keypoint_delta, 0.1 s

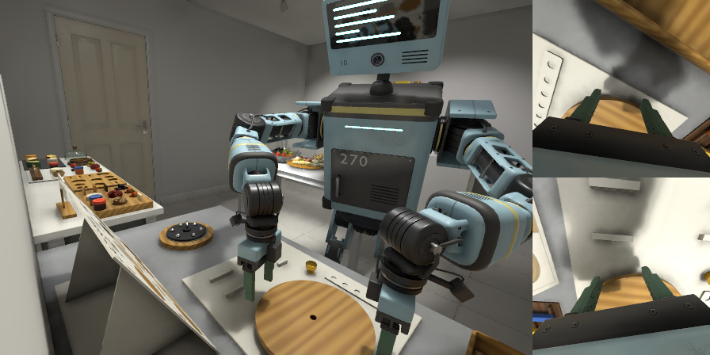R 4 382 500, 2 100 -1, 50 0 86, 70. L 231 380 364, -3 100 2, -51 0 -86, 70. Base. Camera 1237, 1 25 97, 100 -5 0

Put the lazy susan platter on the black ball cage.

R501518500500500499500500499 L500517501499500499499501499 B500500500
